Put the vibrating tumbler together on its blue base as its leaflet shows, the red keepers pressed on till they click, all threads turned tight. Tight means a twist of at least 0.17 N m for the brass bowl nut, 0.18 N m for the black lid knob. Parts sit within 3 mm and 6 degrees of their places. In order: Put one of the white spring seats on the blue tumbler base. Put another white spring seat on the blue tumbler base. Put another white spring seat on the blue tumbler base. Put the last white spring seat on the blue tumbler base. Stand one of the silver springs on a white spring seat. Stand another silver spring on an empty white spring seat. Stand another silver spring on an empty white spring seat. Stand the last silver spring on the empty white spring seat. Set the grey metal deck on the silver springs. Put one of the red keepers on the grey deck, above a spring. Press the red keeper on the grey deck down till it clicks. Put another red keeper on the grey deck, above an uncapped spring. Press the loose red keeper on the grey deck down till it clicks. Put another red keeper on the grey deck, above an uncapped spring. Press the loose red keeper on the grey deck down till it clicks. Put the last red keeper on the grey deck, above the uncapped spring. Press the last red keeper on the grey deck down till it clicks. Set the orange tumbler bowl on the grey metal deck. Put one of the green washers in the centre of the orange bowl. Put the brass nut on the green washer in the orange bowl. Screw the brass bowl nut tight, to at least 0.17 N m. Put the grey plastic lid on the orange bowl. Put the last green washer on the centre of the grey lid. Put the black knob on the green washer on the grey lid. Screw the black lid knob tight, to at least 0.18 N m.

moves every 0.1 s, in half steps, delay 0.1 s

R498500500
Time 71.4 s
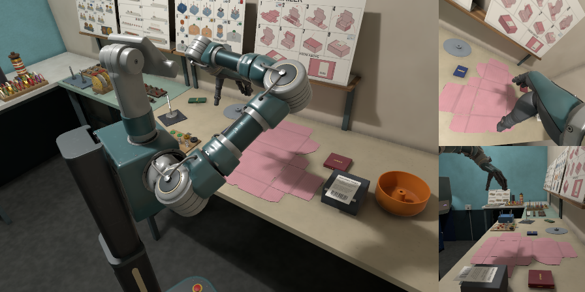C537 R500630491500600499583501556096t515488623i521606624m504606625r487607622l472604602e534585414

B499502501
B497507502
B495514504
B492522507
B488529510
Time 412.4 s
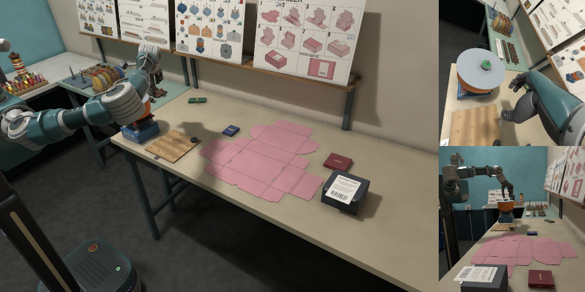C537 R423649549500600500471500596050t515514624i524579625m506578626r490540566l479539560e422605446

R586532466t500503500i500498500
R573556470i500499500m500497500
R558578476t500507499i500496500m500495499r500500498l500500498
R545590482t500501500i500499500m500499500r500500501l500499500
R539596485m500501500r500500501l500500501e505530505
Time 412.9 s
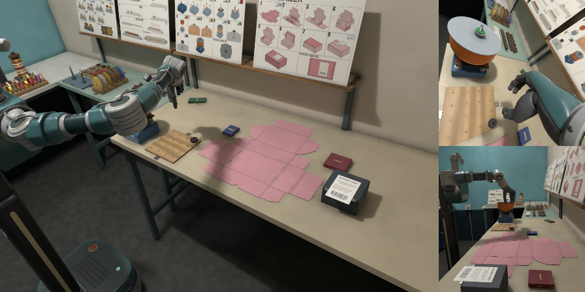C537 R441665542499600500471500596039t515520624i524574625m506574625r490540565l479539559e424613443

R535596485i500502500r500500501l500500501
R535592485
R535590485
R530580486
R526568490
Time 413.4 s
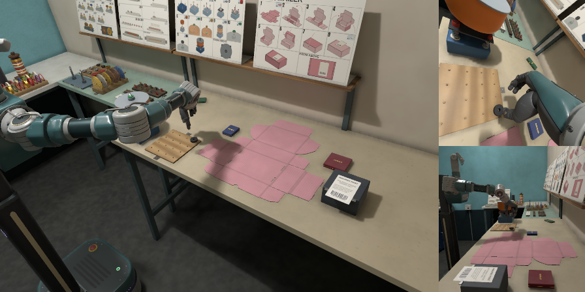C537 R451689538500600500471500596044t515518624i524576625m506576625r490540566l479539560e425622445

R519552493
R513538494e502514512
R505518497
hold
hold
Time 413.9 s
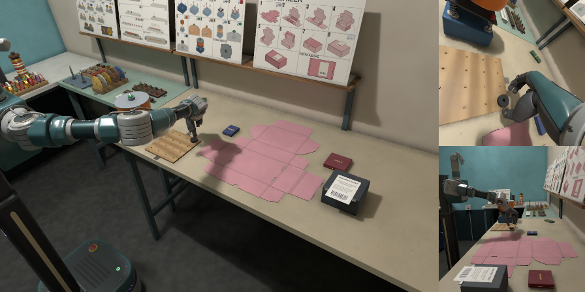C537 R454698537500600500471500596044t515518624i524576625m506576625r490540566l479539560e425625447

hold
R496512499
R494524499
R494526501
R496516501
R496512499
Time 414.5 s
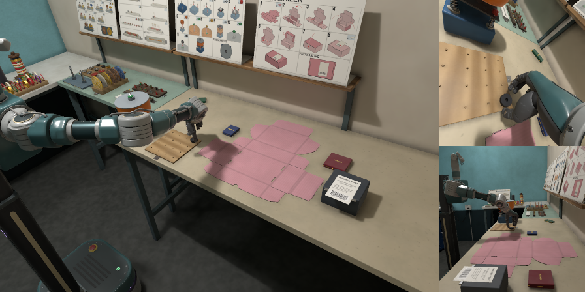C537 R454702537500600500471500596044t515518624i524576625m506576625r490540566l479539560e425627448

R496508499
R496510499
R496510499
R496506499
hold
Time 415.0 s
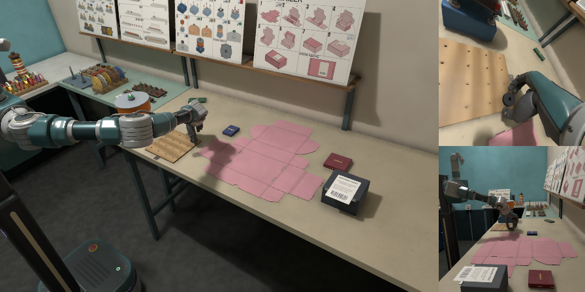C537 R454705537500600500471500596044t515518624i524576625m506576625r490540566l479539560e425629448

hold
Rt500505500i500495500m500495500
hold
Rt500505500i500495500m500495500
Rt500505500i500495500m500495500
Ri500495500m500495500
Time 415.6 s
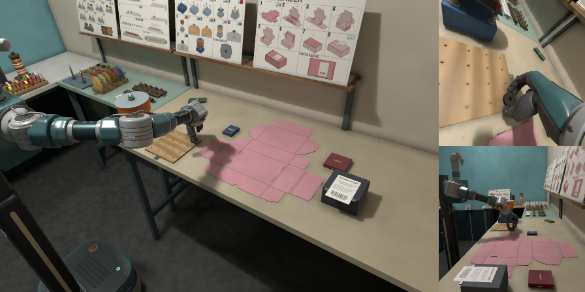C537 R454705537500600500471500596034t515522624i524571625m506571625r490540566l479539560e425629448

Rt500504500i500495500m500495500
Rt499500500i500495500m500499500
Rt500501500i500499500m500499500
Rt500507498i500498499m500497498r500500499l500500499
Rt501513497i499496499m500494498r500500497l500500497
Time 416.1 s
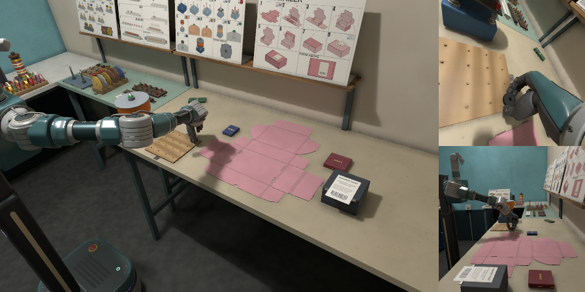C537 R454705537500600500471500596029t515523625i524566626m506567626r490540566l479539560e425629448

Rt501514497i499495499m500494498l501500497
Ri499494498m500493498r500500497
R498494500t501513497r500500497l501501497
R498486500
R496478499i499494499r500500497
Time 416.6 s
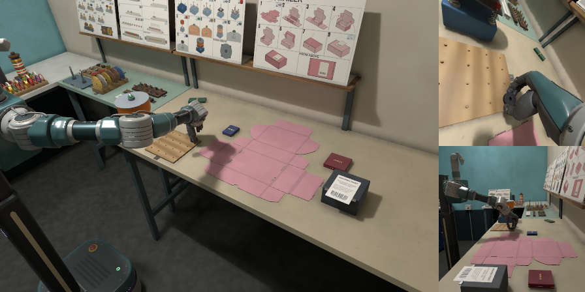C537 R454704537500600500471500596026t515526624i524566625m506567625r490540562l479540555e425628448

R492474501t501514497r500500497l500500498
R488468502m499492498l500500498
R481458505i499493498r500501497l500500498
R473444508500490500500t501514496m500492497l500501498
R466430511500472500500e500472514
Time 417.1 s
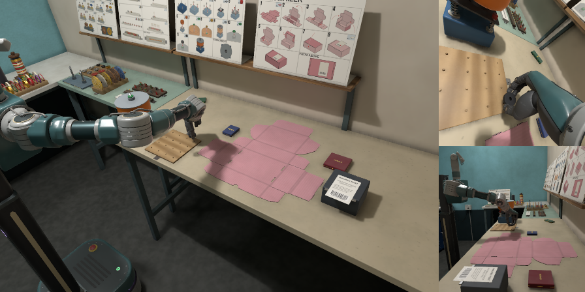C537 R451696538500600500470500596025t516526624i524566625m506567626r490541558l479540552e425625446

R461420515498450500500
R459412516498428500500r499501499l500501499
R457412516500414500500
R459418514500408500500e495476588
R462426513500408500500r500502499
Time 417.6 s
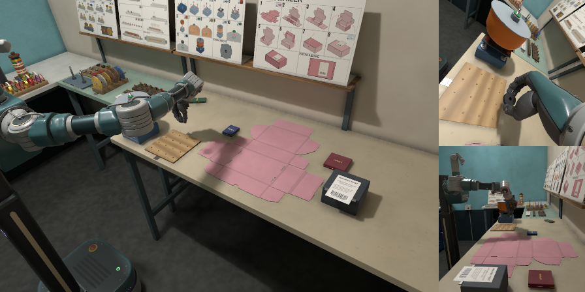C537 R442675542500600500424500565025t516526624i524566625m507566625r490542556l478542551e425618460

R462430513498408500500
R456438514498408500500
R449444517498408500500e473474601
R447454518498410500500e468474592
R442466522498416500500e462462577
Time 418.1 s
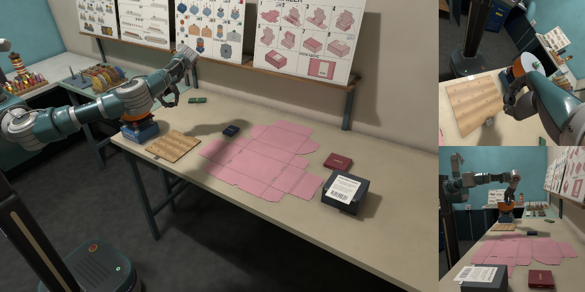C537 R432659546500600500401500488025t516526624i524566625m507566625r490543555l478542550e419611482

R440476522498420500500e455438572
R436478523498418500500e441418572
R430476524498414500500e431418569
R423478527500410500500e432432563
R419478529500410500500e436446551
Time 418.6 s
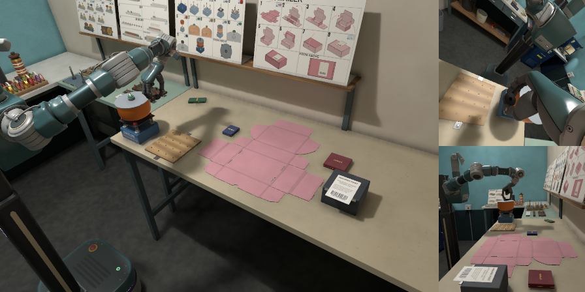C537 R416653552500600500436500423025t516526624i524566625m507566625r490543555l478542550e404592499

R412476532500414500500e441458544
R409476531500424498500
R415478528500446498500
R428482524500470500500
R444486520e470492524
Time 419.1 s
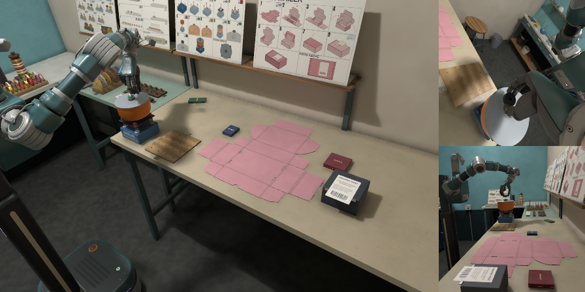C537 R395647560501600500495500400025t516526624i524566625m507566625r490543555l478542550e392584506

R461488517500498500500e471490520
R478492509500500500500e482494514
hold
hold
hold
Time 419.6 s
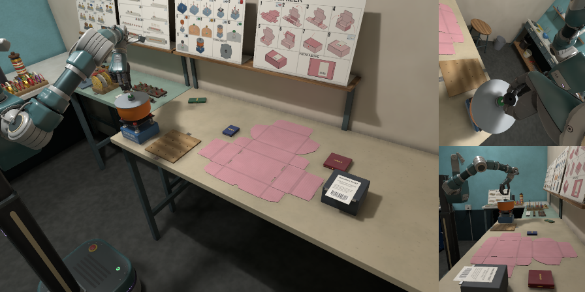C537 R388645562500600500498500400025t516526624i524566625m507566625r490543555l478542550e389582509

hold
R496506497
R497514495e512516502
R499516496e514520502
R501514496e514520502
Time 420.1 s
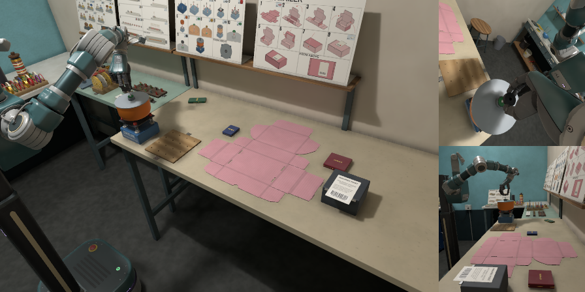C537 R388647562500600500497500400025t516526624i524566625m507566625r490543555l478542550e391584508

R498510498e510516503
R496510499e507514505
R496510499e507514505
R496510499e507514505
Re503512505
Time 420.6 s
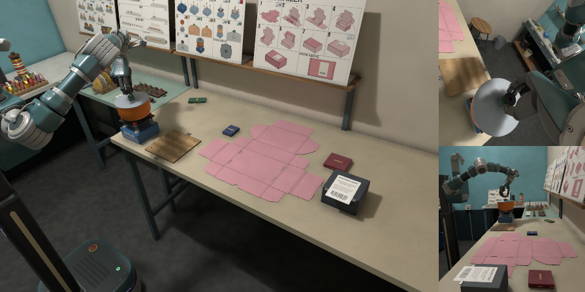C537 R388650562500600500497500400025t516526624i524566625m507566625r490543555l478542550e393587508

hold
hold
hold
R498502500
R498506500
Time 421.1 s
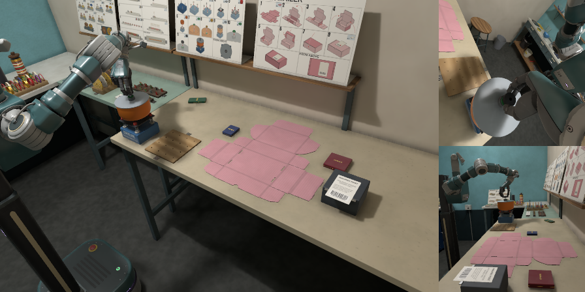C537 R388651562500600500497500400025t515526624i524566625m507566625r490543555l478542550e393588508

R498508500
R498506500
hold
R498500500
hold
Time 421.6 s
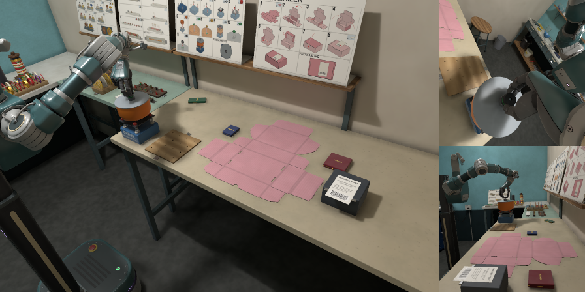C537 R388652562500600500498500400025t515526624i524565625m507567625r490543555l478542550e393589509

hold
R498500500500546500500
R496500499500594500500e538540487
R498500500500616500500
R498500500500618502500
R496500499502620500500e560520434
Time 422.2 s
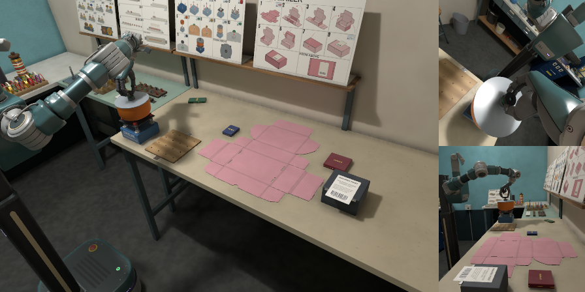C537 R388652562500600499432500427025t515526624i524566625m507567625r490543555l478542550e402595503

R496500499502620500500e571536415
R498500500502620502500e575552404
R498498500502620502500
R498498502502620500500
R496498501502620500500e523476398
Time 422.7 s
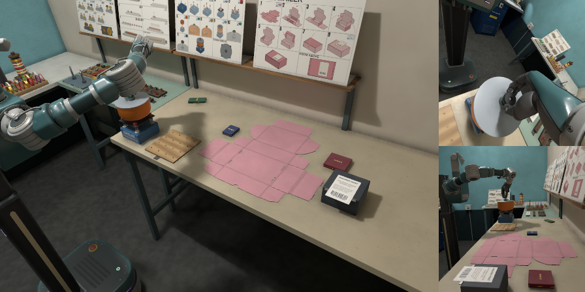C537 R388652562501600499403501524025t515526624i524566625m507567625r490543555l478542550e417601479

R498498502502616500500
R498498502502612502500e493444424
R498500502502602502500
R496500501502592500500e463414466
R496500501502584498500
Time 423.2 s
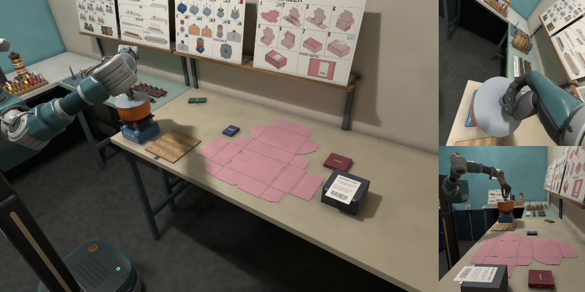C537 R388652562500600499463501593025t516526624i524566625m507566625r490543555l478542550e414585462

R496500501500574498500e424392509
R496500501500566500500
R498500502500562500500e426424525
R498500500500564500500e448452525
R498500500500570500500e468476528
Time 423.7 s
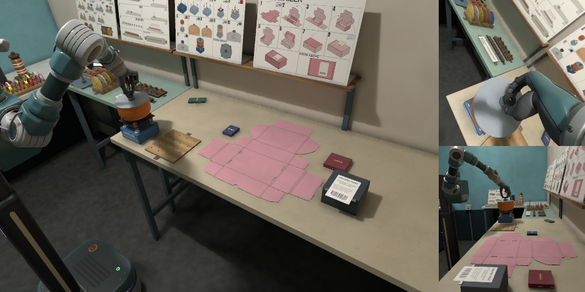C537 R388652562500600499522501597025t515525624i524565625m507566625r490543555l478542550e396563467

R498500502500578500500e487496532
R498500502500586500500t503515497i499495499m499493498e506518543
R498500502502600500500e520536559
R500500502502612500500e523552580
R500500502500618500500
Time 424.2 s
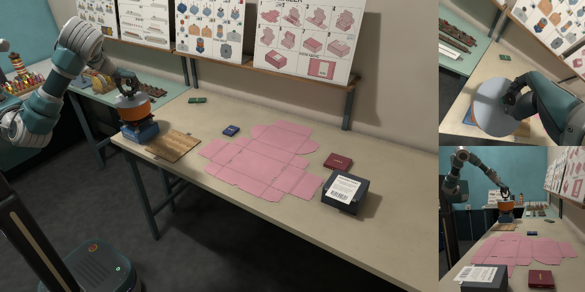C537 R388652562500600500587500550025t516525625i524565625m506565625r490543555l478542550e397568480

R498500500498620502500
R496500499498620500500e465526590
R496502499500618502500
R498502500500618502500
R496500499500604502500
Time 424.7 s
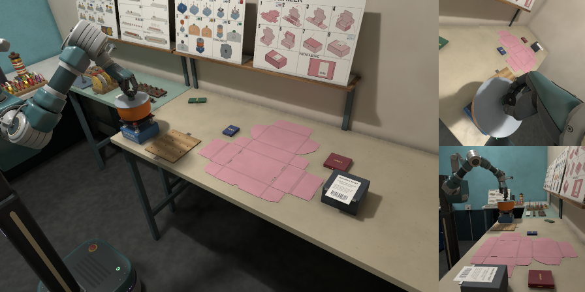C537 R389652562500600501586500449025t515525625i523565625m506566625r490543555l478542550e389574501

R496500499498562502500
R496500499498524502500
hold
hold
Rt501510498i500497499m500495498
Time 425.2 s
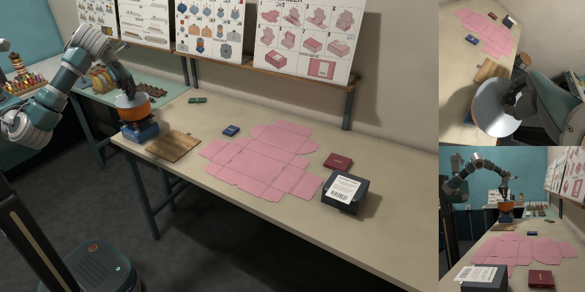C537 R388652562500600499569499427025t516526625i524565625m506566625r490543555l478542550e387577505

Rt500502500i500499500m500499500
Rt500499500i500501500m500501500
R498500500500492500500t500499500i500501500m500501500
R496502499500454500500t500498500i500502500m500502500
R496500499500410500500t500498500i500503500m500503500
R496498497500386500500t500496500i500504500m500504500e534476436
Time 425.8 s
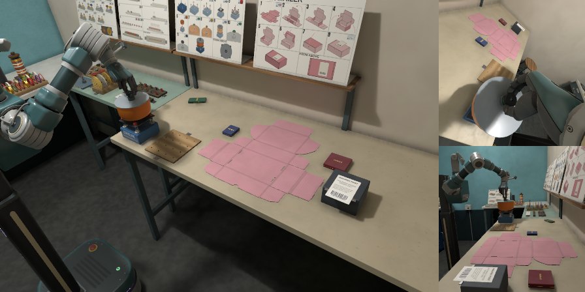C537 R388653562500600499588500453031t515523625i524568625m506569626r490543555l478542550e390575501

R496498497500382500500
R496498499500384500500t500499500i500502500r500498502l500499502e552494419
R496500501502384500500r500499504l500499503
R496500501502382500500t500501500i500501500r500498507l501498506e567526405
R496500499500384500500l501499504
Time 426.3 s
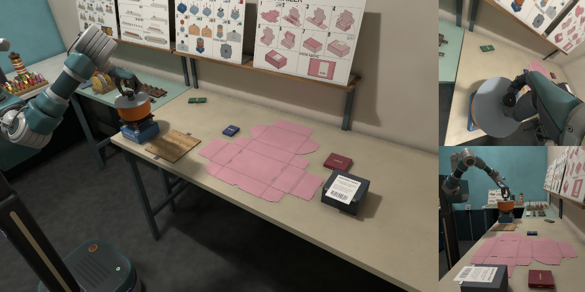C537 R388653562499600499584501554036t515521625i524571625m506572626r490542559l478540554e404575479

R496498497500390498500m501500500r500500504e557548411
R498498500502398500500r500500502l500500502
R498498500502406500500r500500502
R498500500500412502500r500500502l500500502e534552459
R498500502500416502500r500500502l500500502e536570475
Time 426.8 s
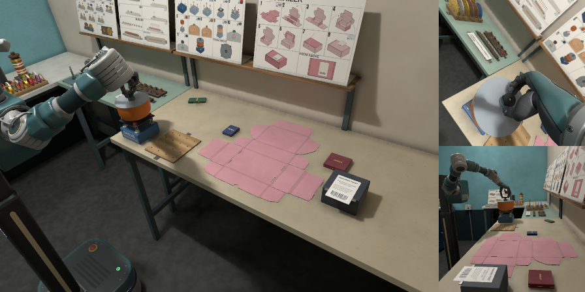C537 R388652562501600499510501600036t515521625i524572625m507572626r490541564l478540558e416588462

R498498502502416502500r500499501e542600492
R500500500500414500500r500499501e539618508
R500502498500412500500l501499501e526610528
R498502498498404502500
R496500497500396502500
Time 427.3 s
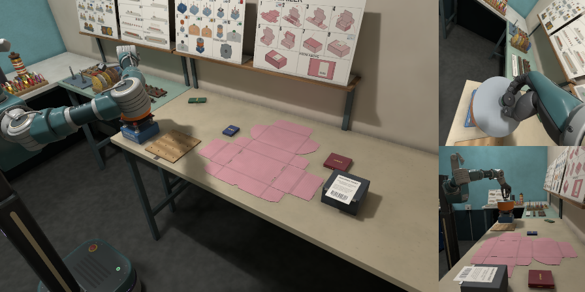C537 R388653562500600499436501577036t515521625i524572625m507572626r490540566l479539560e423612467

R496498499500388500500
R496500499500384500500
R496500501498382500500e464506606
R496500499498382498500
R496498499498382498500e449490602
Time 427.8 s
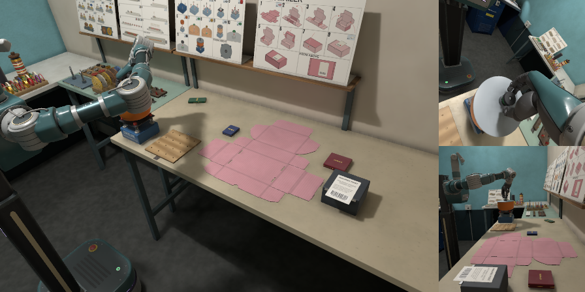C537 R388652562500600500401500485036t515521625i524572625m507572626r490540566l479539560e416617490

R496500499498382498500e444468591
R494500499498394498500e441424568
R496498499499408496500e436396549
R498494498499416496500e431396540
R500496498500406498500e430412536
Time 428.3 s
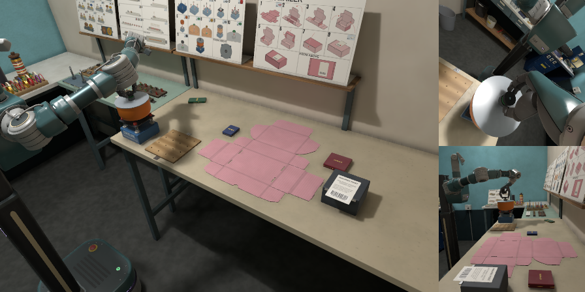C537 R388653562500600500451500413036t515521625i524572625m507572626r490540566l479539560e402599506

R498498500500400498500e441436528
R498498500498430498500
hold
R500500500500494500500
R498500500
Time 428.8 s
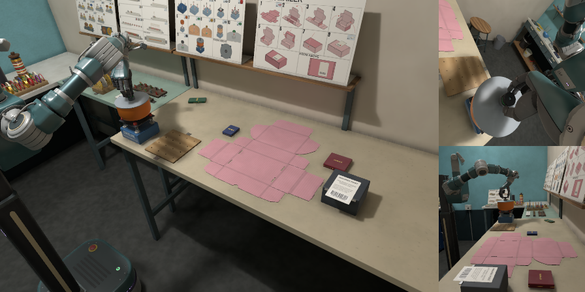C537 R388652562500600499497499400036t515521625i524572625m507572626r490540566l479539560e394590509

hold
Rt500504500i500497500m500496500
Rt500507500i500495500m500494500
R496500499i500495500
Rt500506500i500495500m500494500
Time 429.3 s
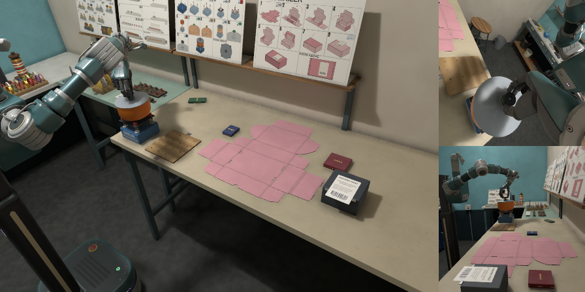C537 R388652562500600500498500400028t515525625i524568626m507568626r490540566l479539560e394590509

R496500499500502500500t500503499i500499500m500498499
Rt500508498i499497499m499496498r500500499l500501499
R496500499500508500500t501514496i499495498m499494497r500500497l500500497
R496500499500546500500t501517495i499493498m499492497l501500497
R496500497500590500500r500500497l501500497
R498500498500612500500t501515496m500491497r500500497l501501497
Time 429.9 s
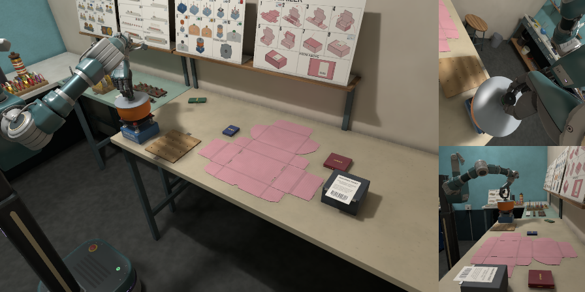C537 R388652562500600500475500403025t515527624i524567625m506568626r490540563l479539557e397593508

R496498497500616500500
R496498499502618500500r500500497l500500498e564530435
R496500499502618500500r500500497l500500498e573544418
R496498499502618502500e572554406
R496498499500618502500r500501497l500501498e559538400
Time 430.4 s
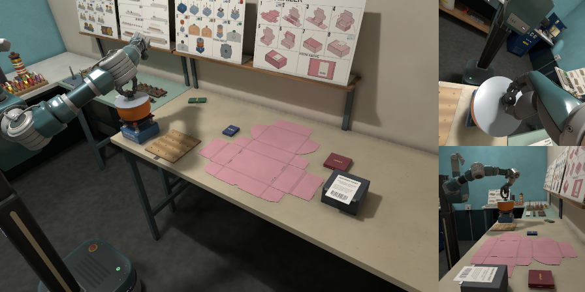C537 R388653562500600500404500473025t515527624i524567625m506567625r490540559l479540553e413601489

R496498499500618500500
R496498501500618500500
R496498501502614500500e511464409
R496498501502608500500r499501499l500501499
R496498501502598500500e482434445
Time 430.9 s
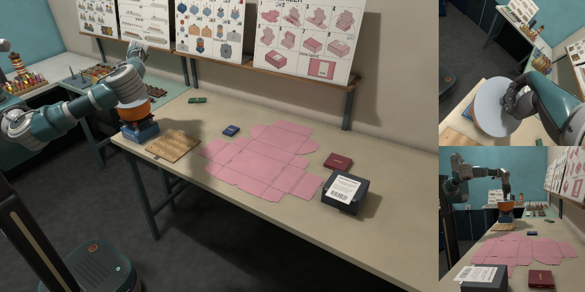C537 R388653562500600499428501569025t515527624i524567625m506567625r490541557l479541552e419596466

R498498502502590500500
R498498502502584500500r500502499
R497498504502578500500e441402503
R498498502500574500500
R498500502500572500500e429416528
